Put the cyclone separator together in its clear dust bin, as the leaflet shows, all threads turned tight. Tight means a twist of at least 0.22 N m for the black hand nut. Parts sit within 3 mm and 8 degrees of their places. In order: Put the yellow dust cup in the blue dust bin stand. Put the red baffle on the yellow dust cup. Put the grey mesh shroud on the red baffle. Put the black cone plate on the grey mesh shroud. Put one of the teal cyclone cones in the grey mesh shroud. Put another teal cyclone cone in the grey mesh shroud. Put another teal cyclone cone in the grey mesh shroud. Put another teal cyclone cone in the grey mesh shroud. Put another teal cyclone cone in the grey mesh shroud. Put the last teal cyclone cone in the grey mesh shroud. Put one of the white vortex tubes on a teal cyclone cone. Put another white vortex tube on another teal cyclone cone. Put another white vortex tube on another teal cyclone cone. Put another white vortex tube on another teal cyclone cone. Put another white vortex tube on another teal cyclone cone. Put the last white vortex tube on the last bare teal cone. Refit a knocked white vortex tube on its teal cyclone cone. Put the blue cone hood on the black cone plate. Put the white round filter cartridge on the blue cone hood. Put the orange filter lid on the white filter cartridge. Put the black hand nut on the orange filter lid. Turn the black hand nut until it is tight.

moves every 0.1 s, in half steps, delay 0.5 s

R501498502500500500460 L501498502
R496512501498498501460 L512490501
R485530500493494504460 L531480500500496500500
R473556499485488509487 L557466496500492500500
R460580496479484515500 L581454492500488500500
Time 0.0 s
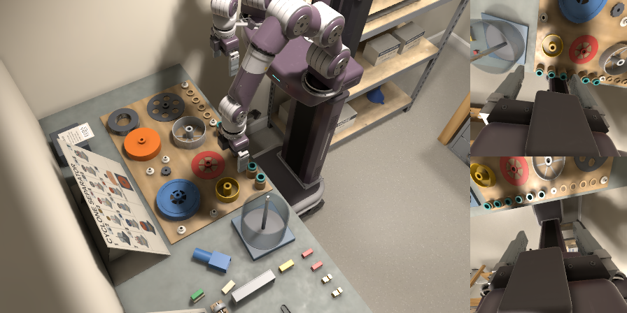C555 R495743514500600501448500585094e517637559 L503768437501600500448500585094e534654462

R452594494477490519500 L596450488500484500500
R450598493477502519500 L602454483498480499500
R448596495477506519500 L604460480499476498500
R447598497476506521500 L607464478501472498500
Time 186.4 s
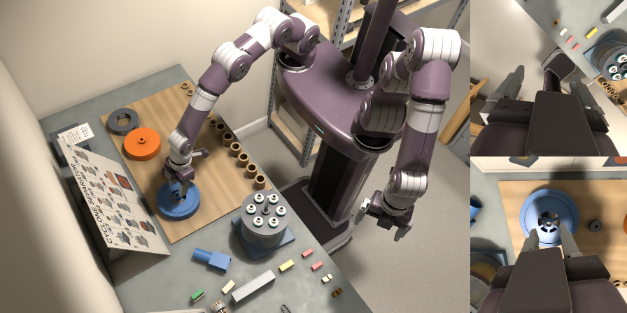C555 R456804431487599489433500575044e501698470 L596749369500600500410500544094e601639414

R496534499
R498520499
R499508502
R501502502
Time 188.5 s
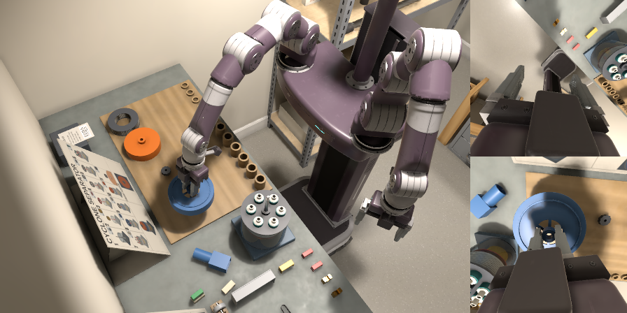C555 R469791422488598487426500567026e510686468 L596749369500600500410500544094e601639414

R566414470500482500500
R556428475501484498500
R539450483501490498500
R521470491500494500500
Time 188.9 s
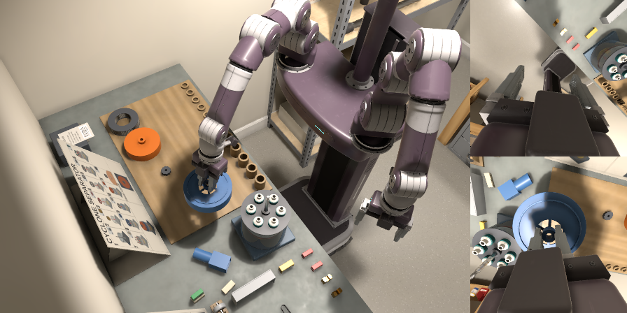C555 R484773415490598486418500557026e520672468 L596749369500600500410500544094e601639414

R509484496
R504492501
hold
hold
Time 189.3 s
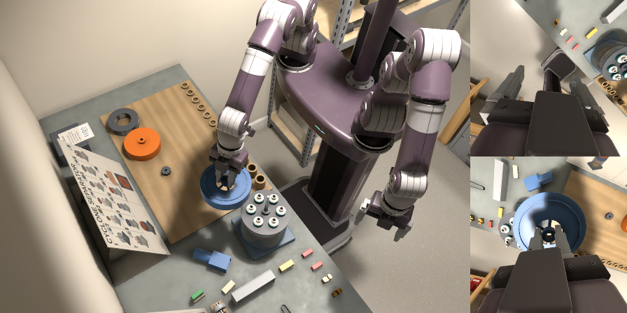C555 R497756408492599485411499546026e529663470 L596749369500600500410500544094e601639414

hold
hold
hold
hold
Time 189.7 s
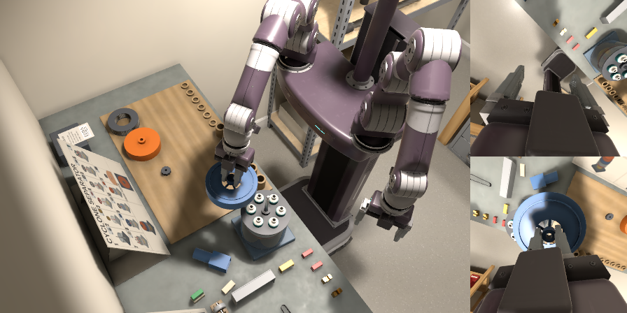C555 R500753407492599485410499544026e531661470 L596749369500600500410500544094e601639414

hold
R521496499498494499500
R543496493498488499500
R568496487500484500500
R583498484501480498500
R587498483501478498500
R583502484500478500500
R563512489500484500500
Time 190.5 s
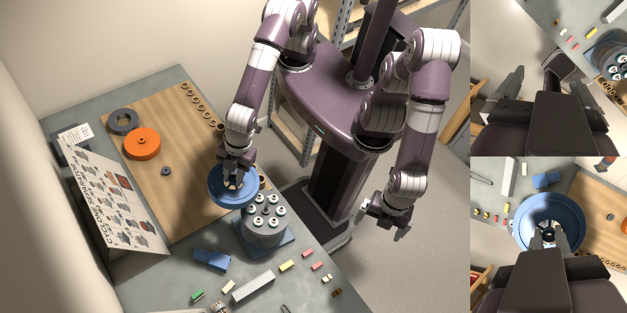C555 R502752406493598484409500542026e532661471 L596749369500600500410500544094e601639414

R541522494501490498500
R519534497
R504542499498500499500
R499546502
